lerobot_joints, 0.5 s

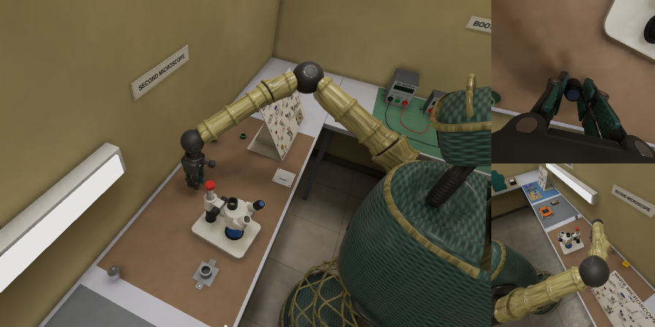R joints 113 9 56 83 -61 -65 52, 808 93 64, 1 0 -100, -14 99 -1, 28. Torso joints 546. Base. Camera 265 689 1020, 32 -61 -72, -84 -53 7
{"j1.pos": 113.3, "j2.pos": 9.1, "j3.pos": 55.5, "j4.pos": 82.7, "j5.pos": -61.5, "j6.pos": -65.4, "j7.pos": 52.1, "grip.pos": 25, "t1.pos": 545.6, "forward.pos": 0.0, "left.pos": 0.0, "turn_left.pos": 0.0}

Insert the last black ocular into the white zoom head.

{"j1.pos": 124.9, "j2.pos": 14.1, "j3.pos": 58.3, "j4.pos": 96.5, "j5.pos": -61.7, "j6.pos": -65.5, "j7.pos": 60.9, "grip.pos": 13, "t1.pos": 544.7, "forward.pos": 0.0, "left.pos": 0.0, "turn_left.pos": 0.0}
